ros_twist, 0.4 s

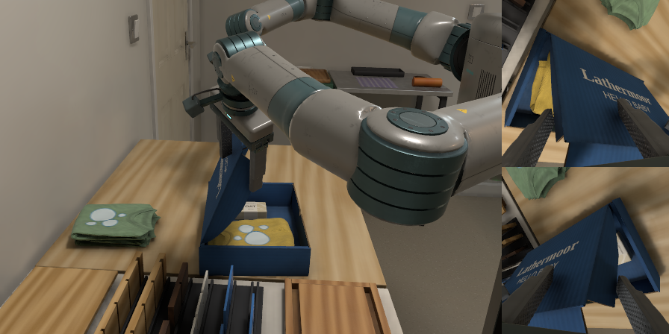R 609 -96 209, -3 48 -88, -56 -73 -39, 89. L 596 118 208, 2 -47 -88, 63 -68 38, 90. Base. Camera 540 980 557, 4 -93 -37, -100 -5 3

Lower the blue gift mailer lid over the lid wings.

right_twist: {linear: {x: -0.013, y: -0.001, z: -0.021}, angular: {x: 0.00, y: 0.00, z: 0.00}}
right_gripper: {position: 0.089}
left_twist: {linear: {x: -0.012, y: -0.006, z: -0.020}, angular: {x: 0.01, y: 0.01, z: -0.02}}
left_gripper: {position: 0.090}
cmd_vel: {linear: {x: 0.000, y: 0.000}, angular: {z: 0.000}}
